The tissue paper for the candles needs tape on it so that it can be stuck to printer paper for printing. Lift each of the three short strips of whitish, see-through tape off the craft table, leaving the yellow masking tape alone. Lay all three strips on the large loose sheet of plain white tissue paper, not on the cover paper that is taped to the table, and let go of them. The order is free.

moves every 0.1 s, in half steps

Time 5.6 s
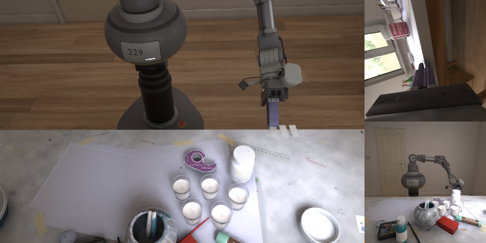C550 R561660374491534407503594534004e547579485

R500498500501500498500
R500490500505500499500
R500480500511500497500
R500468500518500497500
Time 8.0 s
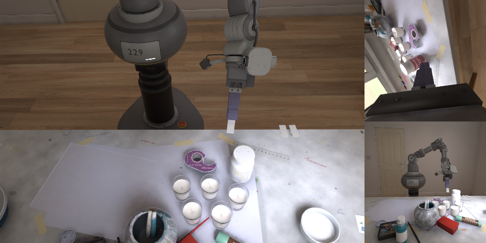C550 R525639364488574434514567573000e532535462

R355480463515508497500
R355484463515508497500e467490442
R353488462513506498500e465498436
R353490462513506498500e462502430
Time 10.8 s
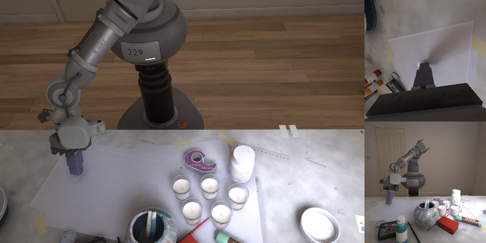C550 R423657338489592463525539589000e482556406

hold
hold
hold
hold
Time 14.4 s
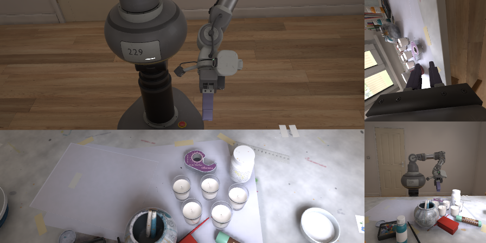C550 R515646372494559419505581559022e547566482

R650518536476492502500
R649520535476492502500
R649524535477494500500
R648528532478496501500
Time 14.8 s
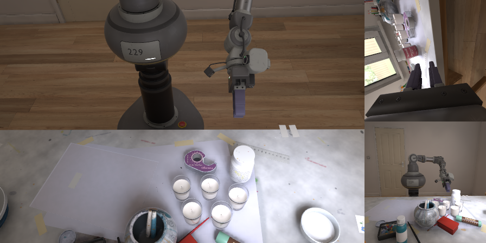C550 R538650377497548412502588548022e547580501

R648532532478498501500
R642532531479498500500
R634532528481498501500
R609526523484498500500
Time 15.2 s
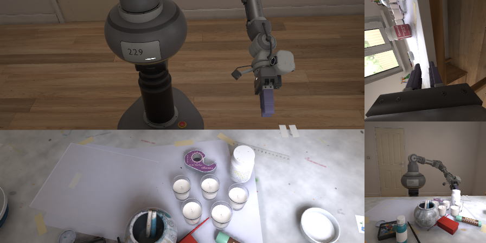C550 R560655381497538408501592538022e544594509

R581520516488498500500
R549512512
R527506506
hold
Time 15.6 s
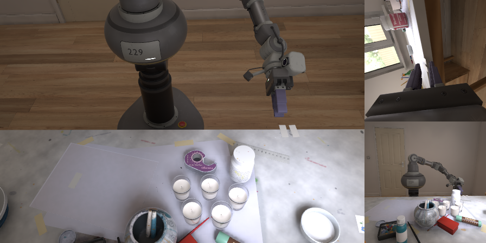C550 R568657383497535406501594535022e542601510

hold
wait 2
R498504487498500499497
R499506474
R500510461
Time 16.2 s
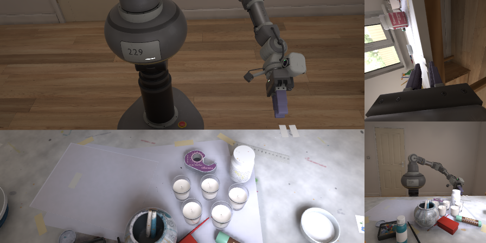C550 R569657382497534406501594534019e542602508

R500512456500500500497
R499510458
R499510465500500500497
R500506477
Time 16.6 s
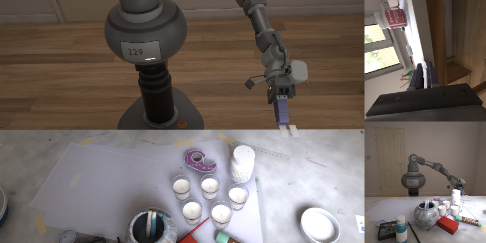C550 R569659375497534406501594534013e543604502

hold
hold
R500500500500498500497
R500500500500498500496
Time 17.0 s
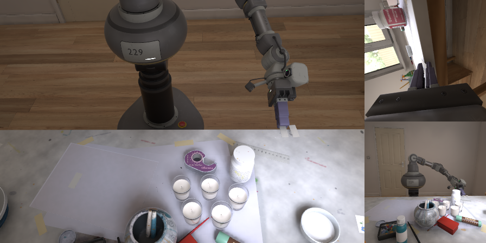C550 R569660374497534406501594534010e543604501

hold
R500498500500500500497
hold
R499500502
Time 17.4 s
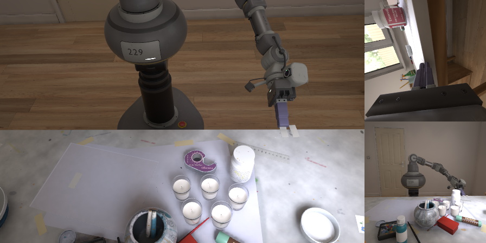C550 R569660374498534406501594534000e543605501

R499498502502500501500
R499490502506500501500
R499480502512500500500
R500468500519500499500
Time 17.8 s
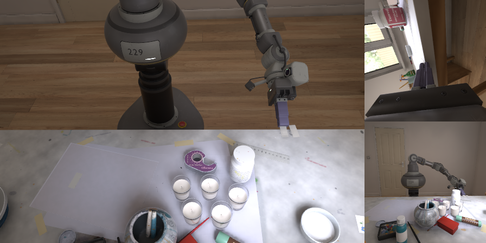C550 R569659374498536407500593536000e544602500

R498462499526500499500
R501460498531500499500
R500460500531500499500
R500464500528500500500
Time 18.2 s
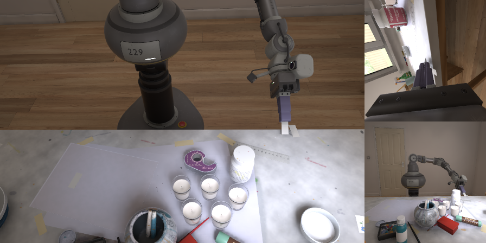C550 R569653374498549413501587549000e547583495

R500472500522500499500
R500482500514500499500
R500490500
hold
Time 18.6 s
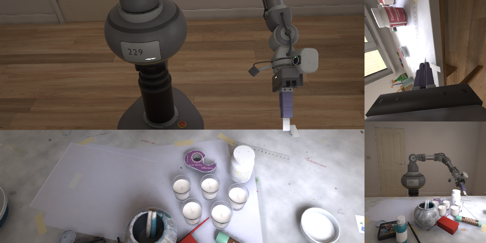C550 R569649374498557418501582557000e547570489

hold
hold
R480492495504504500500
R457484487510506499500
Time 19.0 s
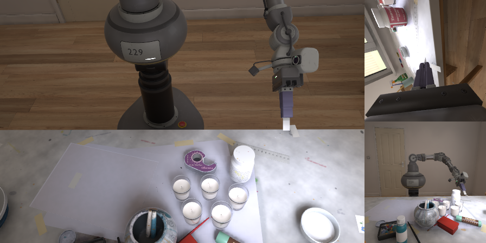C550 R568649374498557418501582557000e547569489

R422472476515510497500
R399464467521512496500
R380462463523514497500
R371460460525514496500
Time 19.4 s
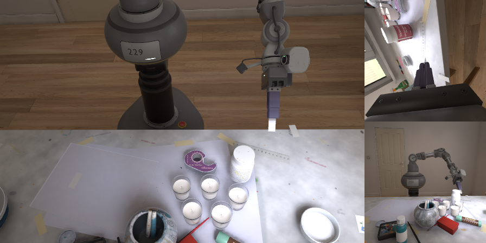C550 R555644369494565424506576565000e544555480

R366462460524514498500
R364466459523514497500
R364470459520512498500
R363474458518510497500
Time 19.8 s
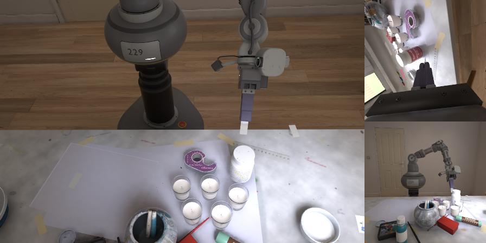C550 R534639363490574433512568573000e535538464

R363480458518510497500
R361482457515510497500
R362486455514508499500
R361490457513508498500
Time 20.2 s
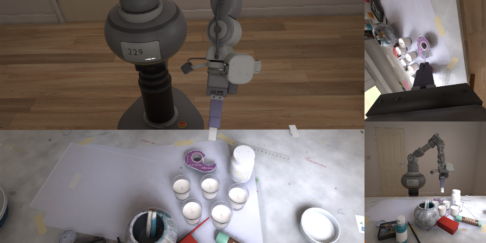C550 R513636356488579440517561577000e520527449

R359492456513506498500
R360496454511506497500
R361498452510506499500
R364502452508506498500
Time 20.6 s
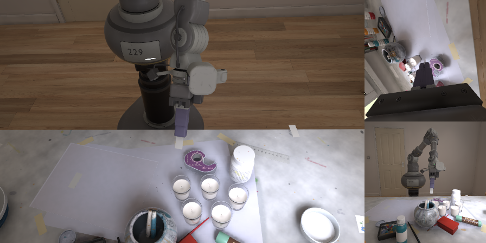C550 R491636349487583446520556580000e503522435

R365504450507506500500
R364508447507504500500
R365512446
R367516442504502498500
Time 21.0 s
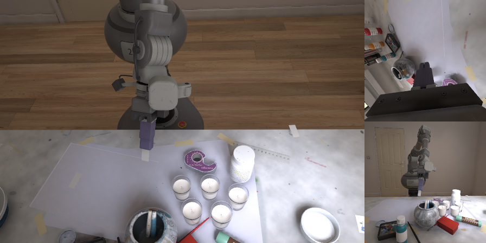C550 R470637341486585449522553582000e484521424

R369522439
R372528438
R374530434500500500500
R379534437500500500500
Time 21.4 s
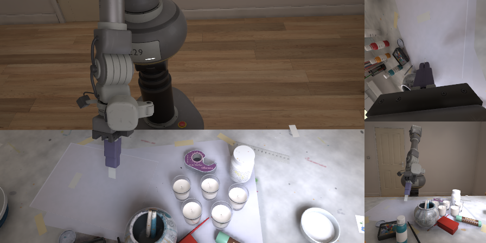C550 R450641331486586450523551583000e464526415

R397544450
R424556472
R460554502501500498500
R488544525503500499500
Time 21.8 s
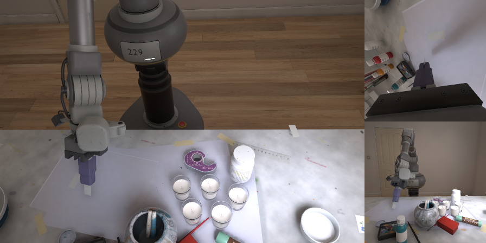C550 R436649325486586451523551583000e451535410

R504532537508500498500
R511526541514500496500
R511524534516500496500
R507524527519500495500
